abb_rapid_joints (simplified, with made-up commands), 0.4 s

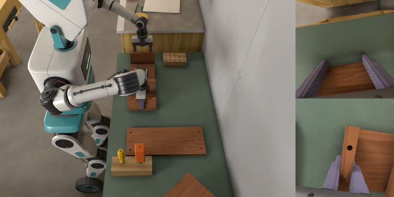R joints 109 2 -130 100 -72 50 84, 387 -6 38, -1 0 -100, 1 100 0, 18. L joints 80 79 -101 102 -86 66 110, 395 393 20, 1 -19 -98, 100 -1 1, 85. Torso joints 370. Base. Camera 420 -864 1180, 0 62 -78, 100 -1 -1
T_ROB_R: MoveAbsJ [109.3,2.1,-129.9,99.6,-72.2,50.0,84.4], v10, fine, tool0;
T_ROB_R: g_MoveTo 17.7;
T_ROB_L: MoveAbsJ [79.9,78.6,-100.6,101.8,-85.8,65.8,110.2], v10, fine, tool0;
T_ROB_L: g_MoveTo 85.5;
Set_torso [369.5];
Set_base [0.0,0.0,0.0];

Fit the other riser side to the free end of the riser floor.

T_ROB_R: MoveAbsJ [109.3,2.0,-130.2,100.1,-73.1,48.5,85.5], v20, fine, tool0;
T_ROB_R: g_MoveTo 33.7;
T_ROB_L: MoveAbsJ [79.7,78.5,-100.5,101.7,-84.7,65.4,109.7], v10, fine, tool0;
T_ROB_L: g_MoveTo 33.7;
